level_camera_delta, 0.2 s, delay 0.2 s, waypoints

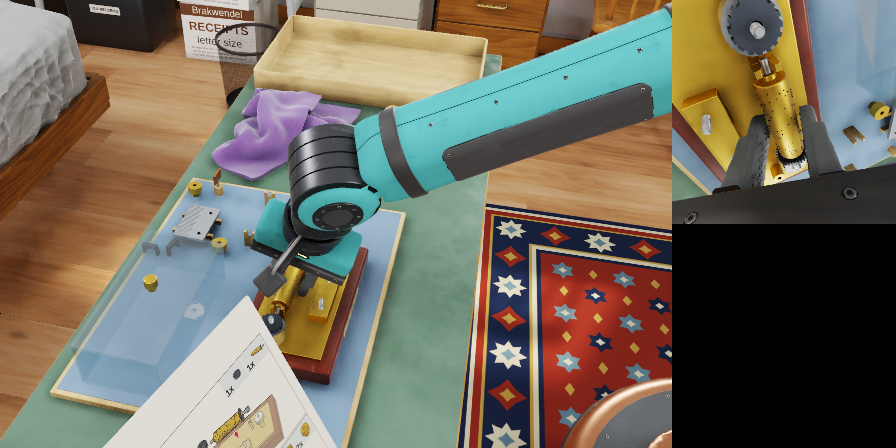R -42 601 601, -22 93 31, -93 -29 22, 27. Camera 662, 1 65 76, 100 -2 0

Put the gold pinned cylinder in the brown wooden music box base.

R500494500500499500501
